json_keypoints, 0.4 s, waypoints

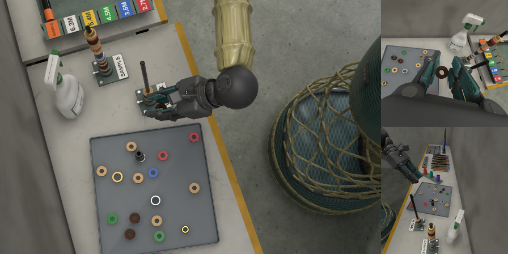R 714 147 314, 70 2 -71, 2 -100 -1, 29. Camera 642 452 1371, -1 -24 -97, -100 -8 2
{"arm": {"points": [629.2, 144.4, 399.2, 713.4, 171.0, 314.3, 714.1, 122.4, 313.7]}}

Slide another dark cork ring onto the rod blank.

{"arm": {"points": [679.7, 45.1, 435.3, 764.7, 56.2, 350.7, 764.7, 35.1, 350.6]}}
